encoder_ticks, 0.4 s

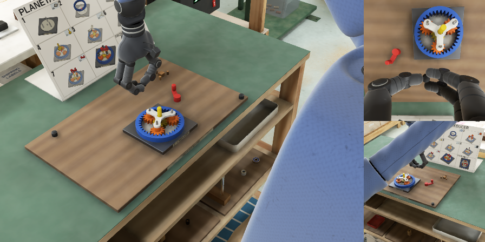R joints 118 23 -118 108 -68 21 80, 718 -61 92, -3 -2 -100, -4 100 -2, 3, tips 0 -14 158, 15 12 160, -15 11 159. Torso joints 615. Camera -186 630 927, 55 -52 -65, -69 -72 -2
3390,2307,707,3272,1270,2284,2955,3,0,-14,158,15,12,160,-15,11,159,615

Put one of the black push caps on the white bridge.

3387,2298,735,3350,1271,2282,3044,1,0,-14,157,15,10,159,-15,10,159,615
